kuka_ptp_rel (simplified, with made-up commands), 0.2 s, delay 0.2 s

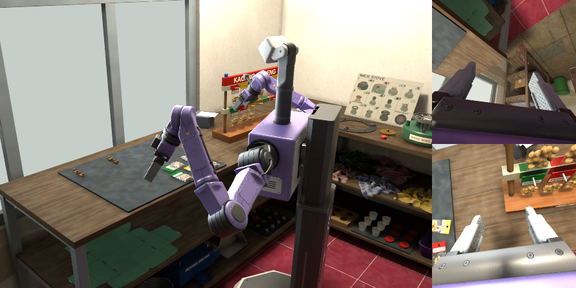R joints 120 113 91 132 41 107 2, 400 -491 994, 60 -23 -77, -34 -94 2, 73. L joints 154 106 73 132 -33 -150 104, 355 444 1031, 47 17 -87, -34 94 0, 94. Torso joints 613. Base. Camera -321 1494 1621, 37 -85 -37, -92 -40 1

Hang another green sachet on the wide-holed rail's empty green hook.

R: PTP_REL {A1 -0.68, A2 -9.50, A3 -1.78, A4 -1.65, A5 1.84, A6 4.10, A7 6.39}
